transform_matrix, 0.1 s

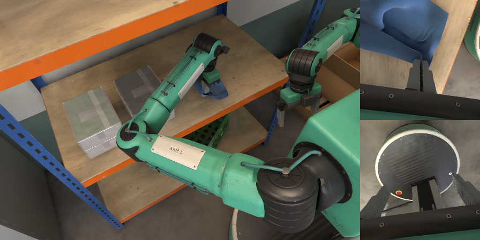R 283 -69 688, -25 -1 -97, -20 -98 7, 110. L 574 107 664, 3 -1 -100, -100 0 -3, 2. Camera 5 480 1412, 54 -23 -81, -49 -87 -7
right matrix: 0.947 -0.200 -0.252 0.283 -0.211 -0.977 -0.014 -0.069 -0.244 0.066 -0.968 0.688; gripper: 0.110
left matrix: -0.003 -1.000 0.030 0.574 -1.000 0.002 -0.007 0.107 0.007 -0.030 -1.000 0.664; gripper: 0.002

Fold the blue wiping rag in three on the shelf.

right matrix: 0.947 -0.200 -0.252 0.283 -0.210 -0.978 -0.012 -0.069 -0.244 0.064 -0.968 0.688
left matrix: 0.024 -0.995 0.094 0.573 -1.000 -0.024 -0.007 0.085 0.009 -0.094 -0.996 0.673; gripper: 0.000
